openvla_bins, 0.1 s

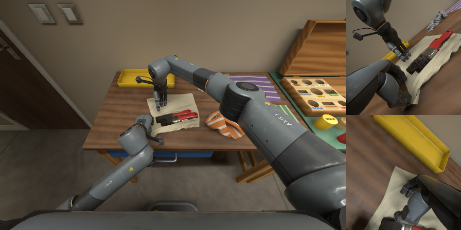R -75 -48 717, 0 92 38, 0 -38 92, 50, tips 16 13 124, 26 79 125, 6 80 125, -16 80 121. L -111 65 639, 0 42 91, 0 91 -42, 35, tips 16 -21 123, 26 -72 125, 6 -73 125, -15 -73 121. Base. Head 0 52. Camera 1416, 0 -62 -79

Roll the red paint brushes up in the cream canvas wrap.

128 128 128 128 128 128 142 128 128 128 128 128 128 128 128 128 128 128 128 128 131 126 127 128 128 107 129 127 128 128 128 128 128 128 128 128 128 128 128 128 128 128 128
